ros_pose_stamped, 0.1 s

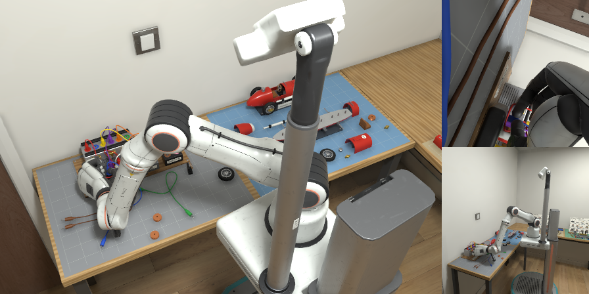R 635 329 53, 65 -68 -33, 73 68 2, 0, tips 20 55 154, 26 79 158, 10 63 91, -14 60 81, -31 60 73. Base. Camera -463 567 1269, 58 -36 -73, -54 -84 -1
pose: {position: {x: 0.6351, y: 0.3292, z: 0.0529}, orientation: {x: 0.328, y: 0.746, z: -0.224, w: 0.534}}
gripper: {position: 0.0000}
thumb: {thumb_x: 0.0198, thumb_y: 0.0551, thumb_z: 0.1542}
index: {index_x: 0.0257, index_y: 0.0795, index_z: 0.1577}
middle: {middle_x: 0.0095, middle_y: 0.0633, middle_z: 0.0908}
ring: {ring_x: -0.0143, ring_y: 0.0601, ring_z: 0.0808}
little: {little_x: -0.0314, little_y: 0.0596, little_z: 0.0732}
base: {forward: 0.0000, left: 0.0000, turn_left: 0.000}

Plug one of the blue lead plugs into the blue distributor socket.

pose: {position: {x: 0.6353, y: 0.3294, z: 0.0528}, orientation: {x: 0.327, y: 0.746, z: -0.226, w: 0.535}}
gripper: {position: 0.0045}
thumb: {thumb_x: 0.0237, thumb_y: 0.0451, thumb_z: 0.1542}
index: {index_x: 0.0247, index_y: 0.0885, index_z: 0.1567}
middle: {middle_x: 0.0085, middle_y: 0.0613, middle_z: 0.1028}
ring: {ring_x: -0.0143, ring_y: 0.0581, ring_z: 0.0887}
little: {little_x: -0.0294, little_y: 0.0556, little_z: 0.0842}
base: {forward: 0.0000, left: -0.0001, turn_left: 0.000}
